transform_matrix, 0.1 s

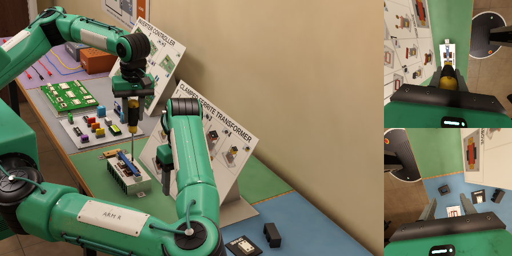R 437 -313 182, 0 1 -100, 99 -16 -1, 60. L 483 -37 243, -1 0 -100, -93 38 1, 31. Camera -213 -1099 922, 57 66 -49, 77 -63 6
right matrix: 0.157 0.988 -0.004 0.437 0.988 -0.157 0.014 -0.313 0.013 -0.006 -1.000 0.182; gripper: 0.060
left matrix: -0.377 -0.926 -0.008 0.483 -0.926 0.377 -0.002 -0.037 0.005 0.007 -1.000 0.243; gripper: 0.031

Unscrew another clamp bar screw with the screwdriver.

right matrix: 0.157 0.988 -0.004 0.438 0.988 -0.157 0.014 -0.313 0.013 -0.007 -1.000 0.181
left matrix: -0.754 -0.656 -0.003 0.480 -0.656 0.754 0.002 -0.050 0.001 0.004 -1.000 0.241; gripper: 0.000
